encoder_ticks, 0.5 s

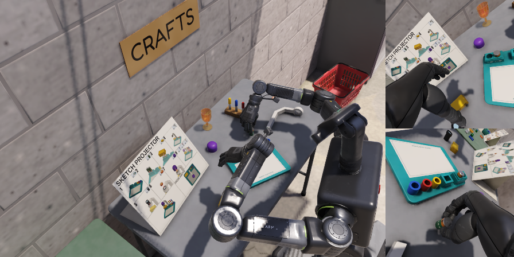R joints 61 62 -41 83 105 -86 -66, 497 -358 44, 0 0 -100, 17 98 0, 19, tips 15 24 125, 24 58 126, 7 58 126, -10 40 66, -22 39 60. L joints 110 24 -80 119 69 -94 83, 439 3 196, 0 0 -100, -99 17 0, 96, tips 15 12 123, 21 -106 124, 4 -106 125, -13 -107 122, -28 -104 102. Torso joints 188. Base. Camera 142 800 1277, 37 -61 -70, -90 -42 -10
2740,2748,1577,2990,3240,1068,1298,19,15,24,125,24,58,126,7,58,126,-10,40,66,-22,39,60,3304,2319,1142,3401,2838,974,2996,96,15,12,123,21,-106,124,4,-106,125,-13,-107,122,-28,-104,102,188,0,0,2048

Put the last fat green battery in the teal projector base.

2772,2743,1582,2995,3243,1038,1322,1,16,40,121,22,51,123,6,53,123,-10,40,63,-21,39,57,3304,2320,1142,3402,2838,974,2996,96,15,12,123,21,-106,124,4,-106,125,-13,-107,122,-28,-104,102,188,0,0,2048
